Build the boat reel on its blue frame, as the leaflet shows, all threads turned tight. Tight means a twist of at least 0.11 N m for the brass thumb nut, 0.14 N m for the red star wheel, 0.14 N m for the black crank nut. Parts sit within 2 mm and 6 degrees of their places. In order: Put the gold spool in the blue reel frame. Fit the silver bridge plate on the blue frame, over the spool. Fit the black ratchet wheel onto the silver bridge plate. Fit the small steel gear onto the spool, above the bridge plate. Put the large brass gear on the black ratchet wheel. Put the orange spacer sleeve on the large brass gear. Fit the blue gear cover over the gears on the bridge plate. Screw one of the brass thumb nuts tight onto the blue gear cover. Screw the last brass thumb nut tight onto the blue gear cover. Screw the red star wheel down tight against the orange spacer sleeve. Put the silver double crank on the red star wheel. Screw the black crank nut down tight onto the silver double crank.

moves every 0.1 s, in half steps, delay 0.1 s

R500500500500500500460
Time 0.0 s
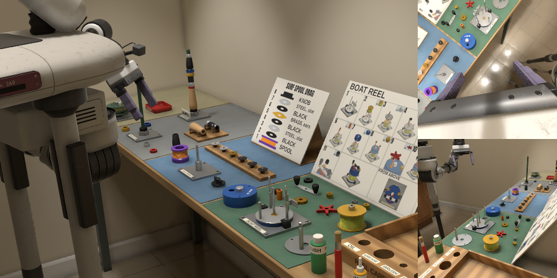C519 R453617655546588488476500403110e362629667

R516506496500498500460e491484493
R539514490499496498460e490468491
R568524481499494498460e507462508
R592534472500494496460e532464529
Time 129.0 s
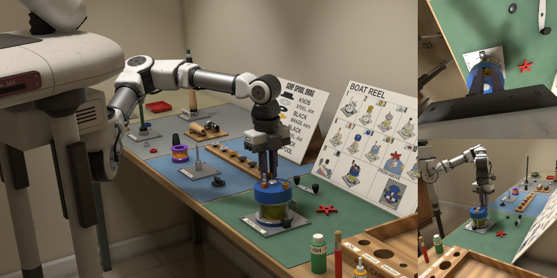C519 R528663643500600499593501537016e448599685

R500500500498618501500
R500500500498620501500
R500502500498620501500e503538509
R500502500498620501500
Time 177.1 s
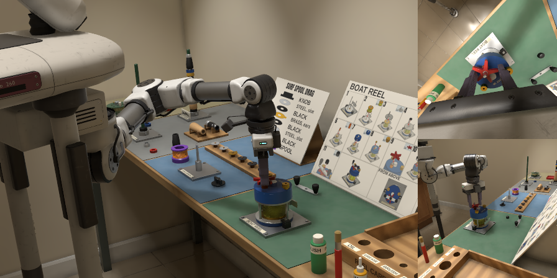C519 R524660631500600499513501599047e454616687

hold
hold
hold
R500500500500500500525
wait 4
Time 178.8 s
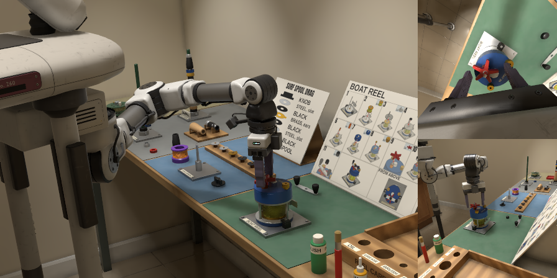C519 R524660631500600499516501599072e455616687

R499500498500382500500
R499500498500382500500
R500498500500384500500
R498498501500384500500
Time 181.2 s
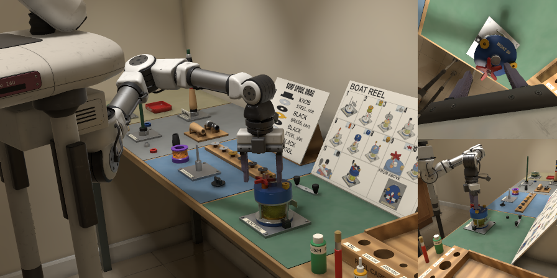C519 R523660630500600499599500487072e450598684

R499500498502408499500
R498500501500450500500
R500500500500484500500
hold
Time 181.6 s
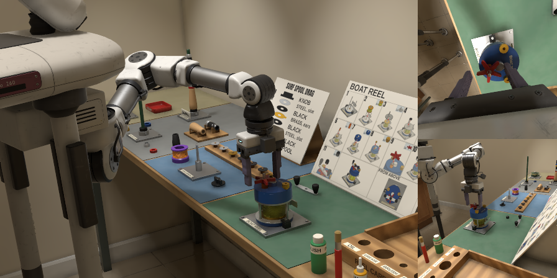C519 R523660630500600499589501546072e450596683

R500500500500500500460
R500500500500500500460
R500500500500500500460
R500500500500500500460
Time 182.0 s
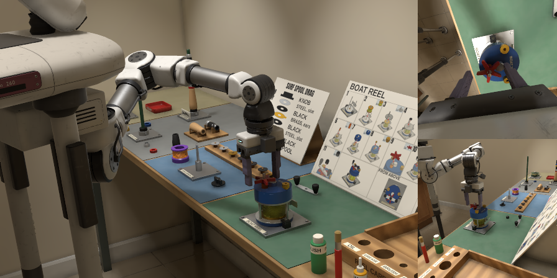C519 R523660630500600499588501547063e450596683

R500500500500500500460
R501500502500500500490
R501500502500524500490
R500500504500568500490
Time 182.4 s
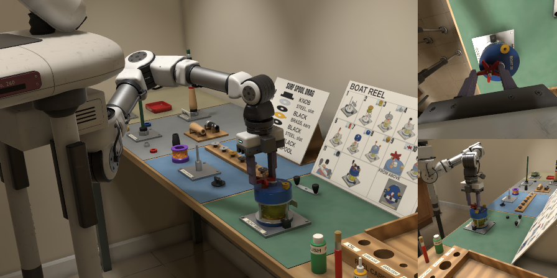C519 R523660630500600499588501547047e450596683

R500500504500604500500e503540514
R500500506500616500500
R502500506500616500500
R501500504500618500500
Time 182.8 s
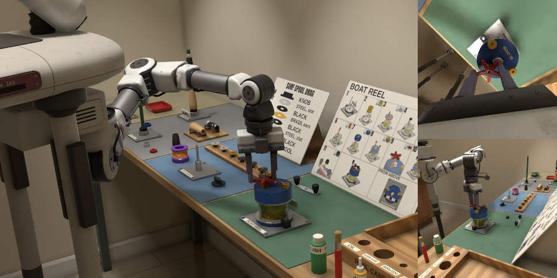C519 R523660630500600499600500490047e451602685

R501500504500618500500e507540508
R503500503498618501500
R503502503498618501500
R503502503500618500500
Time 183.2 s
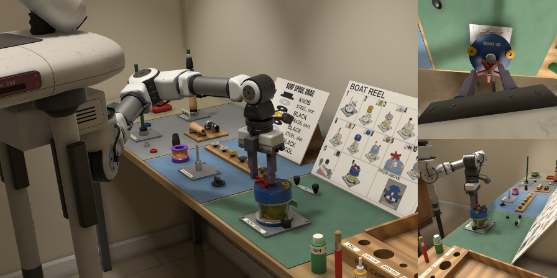C519 R523660631500600499554499416047e453611687

R503502501500618500500
R503502501498618501500e508536504
R502502499498618501500e508518499
R502502499500618500500e500498500
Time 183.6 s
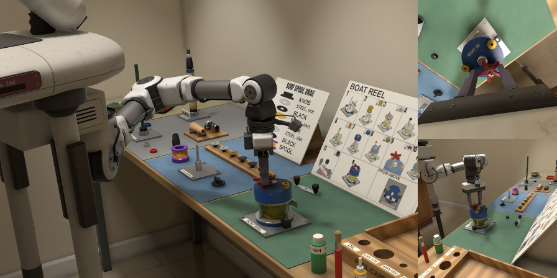C519 R524660631500600499476499403047e455616687

R501502497498618501500
R501502497498618501500
R501502497498618501500e500496500
R499502498498618501500e499486498
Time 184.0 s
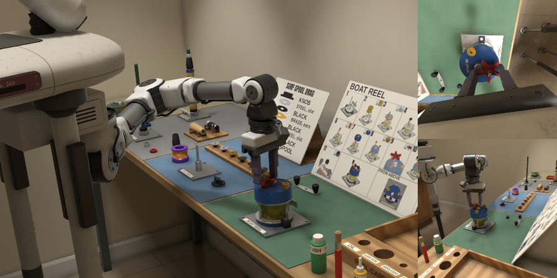C519 R525660631500600499419499442047e455616687

R499502498500616500500
R499502498500616500500
R497502499500618500500e500502500
R497502499500618500500e499490498
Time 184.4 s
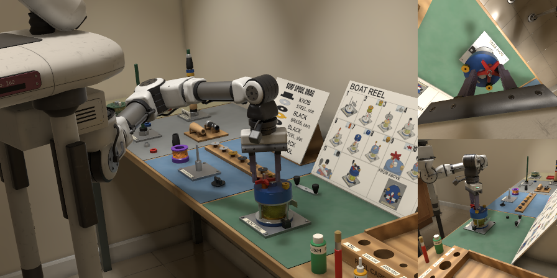C519 R525660630500600499402500518047e456616686

R496502500500618500500
R496502500500618500500
R496502500500618500500e497492499
R496502501500618500500
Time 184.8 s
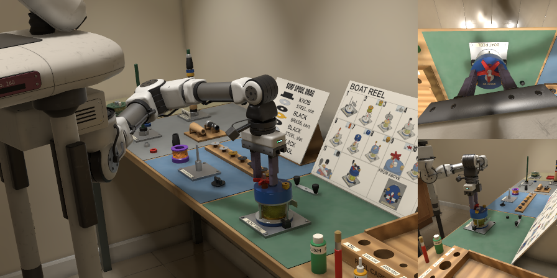C519 R524660629500600499445501584047e456617686

R496502501500618500500
R495502504500618500500
R497502503500594500500
R499502503500550500500
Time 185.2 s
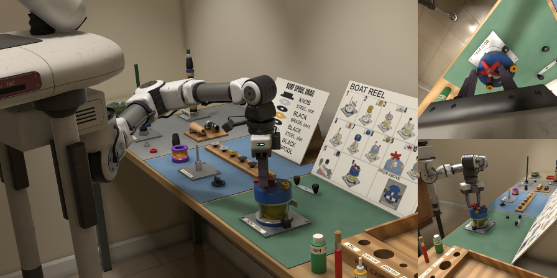C519 R523660629500600499523501597047e456618687

hold
hold
R501500502500500500525
hold
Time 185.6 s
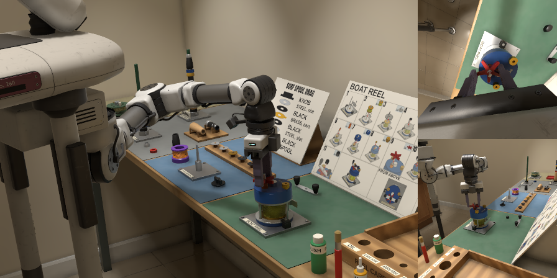C519 R523660629500600499544501590047e456619687

hold
hold
hold
hold
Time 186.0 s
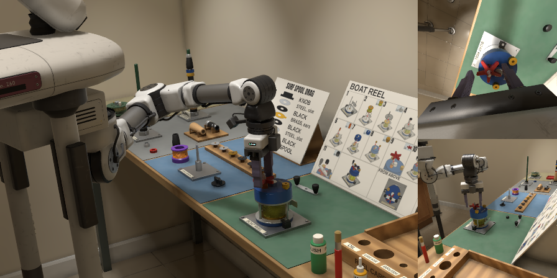C519 R523660629500600499544501590069e456619687

R500502500500492500500
R500502500500454500500
R500500500500414500500
R500498500500388500500
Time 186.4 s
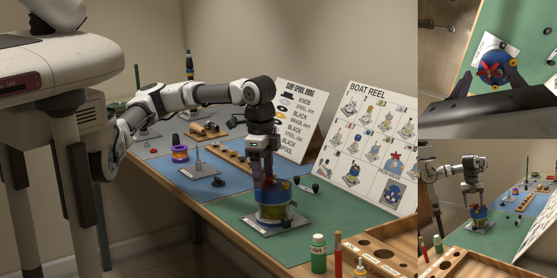C519 R523661629500600499526501597072e455617687

R501498502500382500500
R503500501500382500500
R501500502501382502500
R500500500500382500500
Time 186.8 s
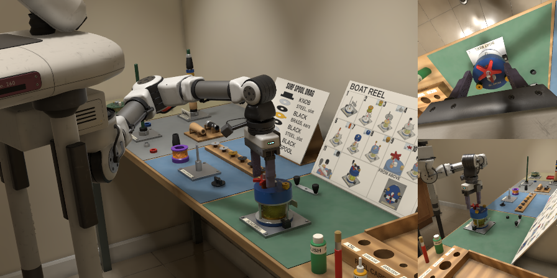C519 R524660630500600499449501586072e454611686

R500500500500382500500
R503500501500384500500
R503500501500384500500e491458493
R501500502500382500500
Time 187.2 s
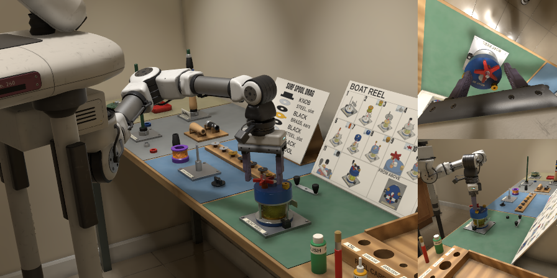C519 R524660630499600499405500532072e453607685

R501500502500382500500
R501500502500382500500
R501500502500382500500e497494499
R500498500500382500500
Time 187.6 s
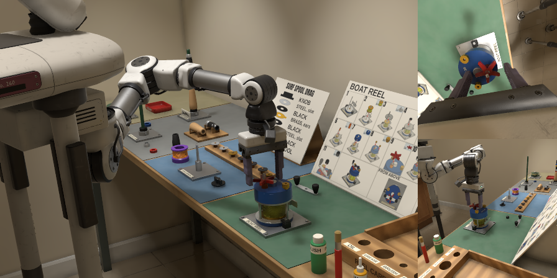C519 R524661630499600499411499454072e452598684

R502500499500382500500e499496498
R501500502502382499500e500502500
R501500502500384500500
R501500502500384500500e501510504
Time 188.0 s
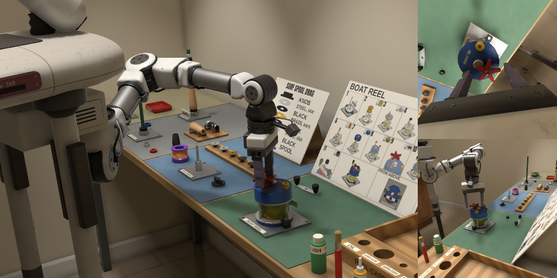C519 R524660630500600499473499404072e451598683

R503500501500382500500
R502500499500382500500e501496497
R501500502500382500500e500500500
R500500500500382500500e500500500
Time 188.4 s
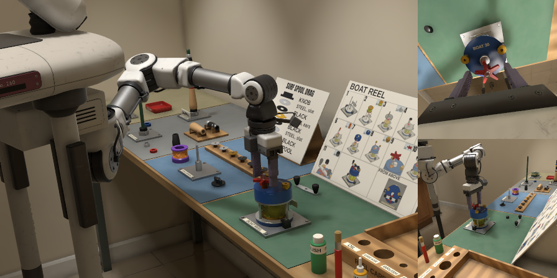C519 R525660630500600499550499414072e451597683

R501500502500382500500e504508500
R500500500501382502500e502500499
R501500502501382502500e501494497
R501500502501382502500e502500499
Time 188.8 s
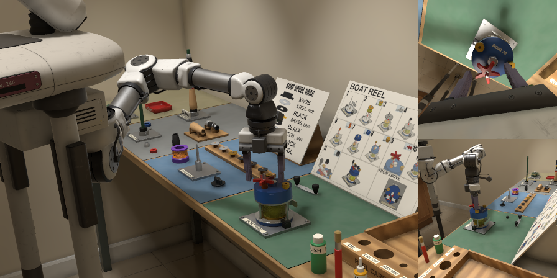C519 R525660630500600499599500487072e451598683

R503500501502390499500
R502500499500428500500
R500498500500470500500
R500500500500494500500
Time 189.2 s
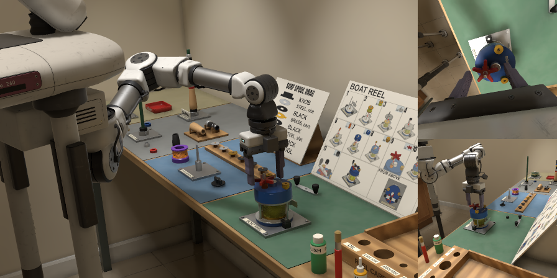C519 R525660631500600499589501545072e451596683

R501500502500500500460
R500500500500500500460
R500500500500500500460
hold
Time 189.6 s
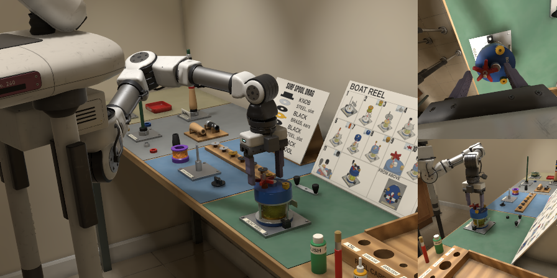C519 R525660631500600499588501547072e451596683

R500500500500500500460
R500500500500500500460
R498500501500508500490e501510504
R499500498500542500490e505522507
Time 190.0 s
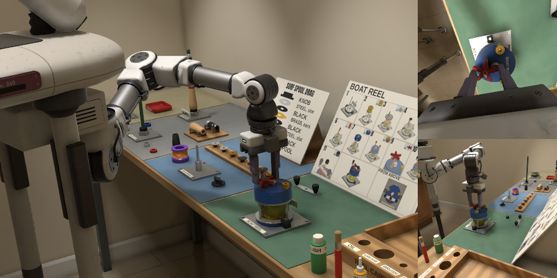C519 R525660631500600499588501548047e451596683

R499500498500580500490
R499500496500602500500
R499500496500606500500
R499500496500608500500
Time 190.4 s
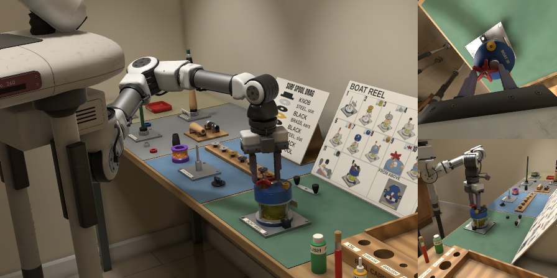C519 R525660630500600499600500505047e452601684

R496500495500608500500e507538508
R497500497500608500500
R495500498498608501500
R495500498498608501500
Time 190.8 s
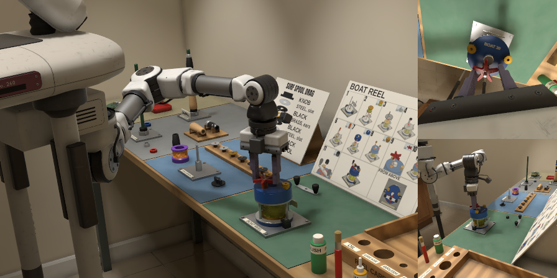C519 R525660629500600499578500437047e454608685

R495500498500608500500
R493500498498608501500
R494500500498608501500e502534506
R494500500498608501500
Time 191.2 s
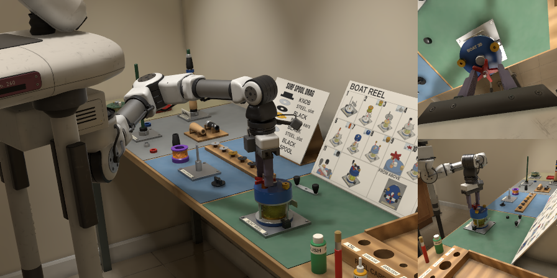C519 R524660629500600499515499401047e455612686

R494500502498608501500e495510504
R494500502498608501500e494492500
R495500504498606501500
R495500504498606501500
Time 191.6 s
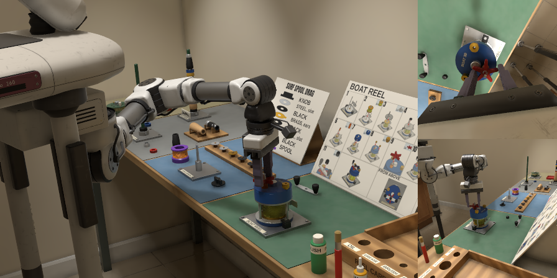C519 R523660629500600499437499422047e454615687

R496500506498608501500e496494500
R498500505498608501500
R498500505500606500500
R500500504501606502500
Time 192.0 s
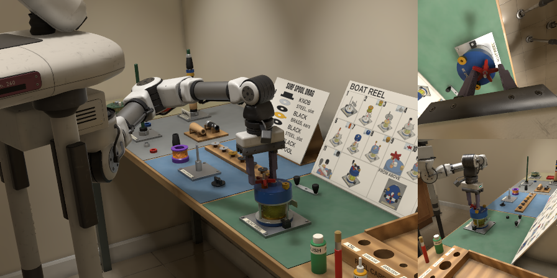C519 R523660630500600499401500485047e454616687

R500500504501600502500e499486498
R500500504500568500500e493474498
hold
hold
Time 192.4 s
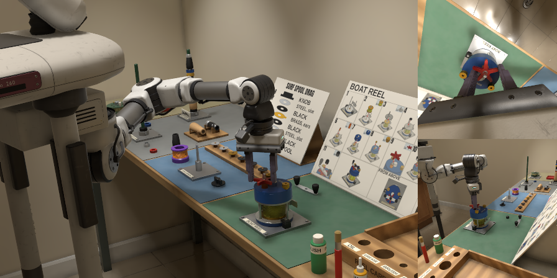C519 R523660630500600499407500538047e453614687

hold
R500500500501514502500
R501500502500526500500
R501500502500522500500
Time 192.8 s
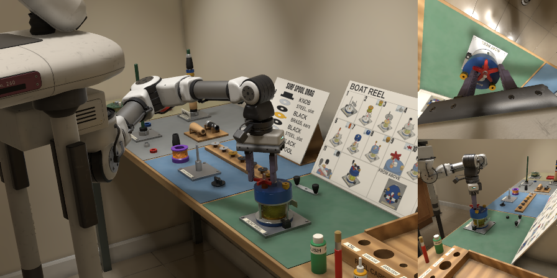C519 R523660630500600499409500542047e453614687

hold
hold
R497500499501506502525
hold
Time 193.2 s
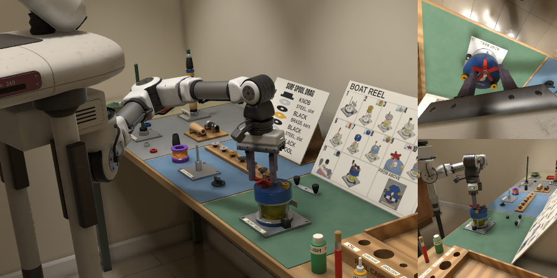C519 R523660631500600499413501549047e453615687

hold
hold
hold
hold
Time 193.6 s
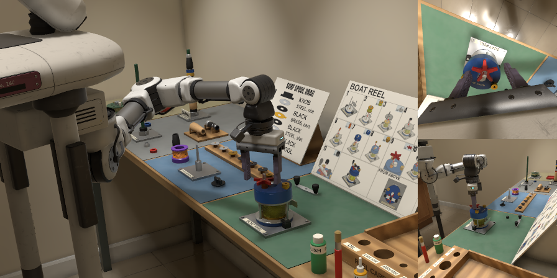C519 R523660631499600499414500551072e453615687

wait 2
R500474500
R502450499500498500466
R506446504496484501500
R510464511492470503500
